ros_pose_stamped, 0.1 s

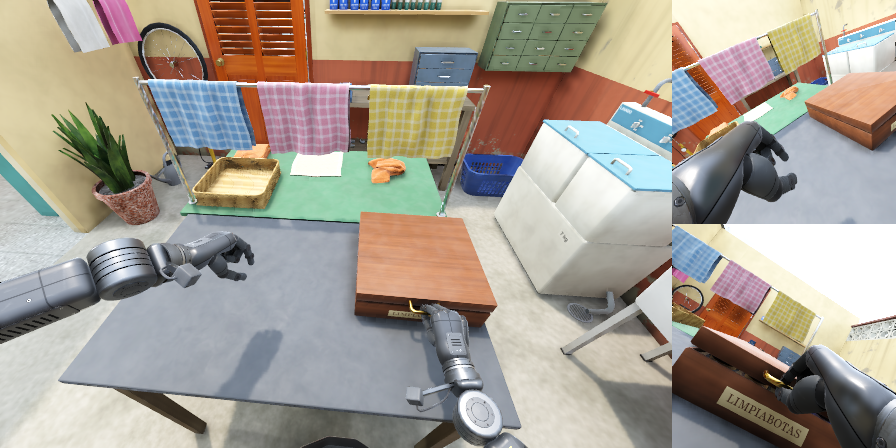R 416 -179 889, 77 16 -62, 63 -1 78, 0, tips 15 44 123, 17 52 125, 7 45 63, -10 43 56, -22 42 51. L 413 236 1021, 18 -33 -93, -93 24 -27, 10, tips 15 -29 124, 15 -64 125, 6 -43 74, -10 -40 66, -21 -39 59. Base. Head 5 42. Camera 75 8 1474, 74 6 -67, 9 -100 0
right_pose: {position: {x: 0.4157, y: -0.1787, z: 0.8889}, orientation: {x: 0.616, y: 0.657, z: 0.355, w: 0.252}}
right_gripper: {position: 0.0000}
right_thumb: {thumb_x: 0.0149, thumb_y: 0.0441, thumb_z: 0.1235}
right_index: {index_x: 0.0170, index_y: 0.0524, index_z: 0.1249}
right_middle: {middle_x: 0.0067, middle_y: 0.0446, middle_z: 0.0633}
right_ring: {ring_x: -0.0100, ring_y: 0.0430, ring_z: 0.0556}
right_little: {little_x: -0.0221, little_y: 0.0418, little_z: 0.0509}
left_pose: {position: {x: 0.4132, y: 0.2359, z: 1.0213}, orientation: {x: 0.586, y: -0.787, z: 0.190, w: 0.027}}
left_gripper: {position: 0.0098}
left_thumb: {thumb_x: 0.0152, thumb_y: -0.0288, thumb_z: 0.1244}
left_index: {index_x: 0.0152, index_y: -0.0638, index_z: 0.1252}
left_middle: {middle_x: 0.0065, middle_y: -0.0434, middle_z: 0.0738}
left_ring: {ring_x: -0.0098, ring_y: -0.0399, ring_z: 0.0657}
left_little: {little_x: -0.0213, little_y: -0.0388, little_z: 0.0593}
base: {forward: 0.0000, left: 0.0000, turn_left: 0.000}
head: {pan: 0.086, tilt: 0.735}

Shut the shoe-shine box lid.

right_pose: {position: {x: 0.4117, y: -0.1782, z: 0.8838}, orientation: {x: 0.618, y: 0.658, z: 0.352, w: 0.249}}
right_gripper: {position: 0.0003}
right_thumb: {thumb_x: 0.0175, thumb_y: 0.0668, thumb_z: 0.1126}
right_index: {index_x: 0.0209, index_y: 0.0295, index_z: 0.1129}
right_middle: {middle_x: 0.0066, middle_y: 0.0446, middle_z: 0.0632}
right_ring: {ring_x: -0.0102, ring_y: 0.0424, ring_z: 0.0561}
right_little: {little_x: -0.0218, little_y: 0.0419, little_z: 0.0511}
left_pose: {position: {x: 0.4129, y: 0.2358, z: 1.0215}, orientation: {x: 0.586, y: -0.787, z: 0.190, w: 0.027}}
left_gripper: {position: 0.0101}
left_thumb: {thumb_x: 0.0151, thumb_y: -0.0289, thumb_z: 0.1239}
left_index: {index_x: 0.0150, index_y: -0.0642, index_z: 0.1259}
left_middle: {middle_x: 0.0064, middle_y: -0.0435, middle_z: 0.0737}
left_ring: {ring_x: -0.0098, ring_y: -0.0398, ring_z: 0.0656}
left_little: {little_x: -0.0209, little_y: -0.0390, little_z: 0.0591}
